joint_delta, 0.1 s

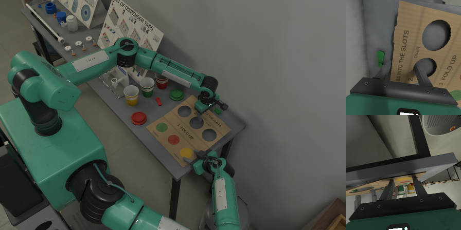R joints 63 62 -85 109 -57 44 -71, 505 -176 18, -1 80 -60, -100 -1 0, 51. L joints 90 2 -105 61 91 -74 -30, 702 -52 33, 11 0 -99, -99 -1 -11, 68. Torso joints 570. Base. Camera -11 -630 1189, 40 46 -79, 78 -62 4

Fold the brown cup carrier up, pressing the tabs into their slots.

R499497492499485496505500 L490483502451545473460500 T499 B500500500
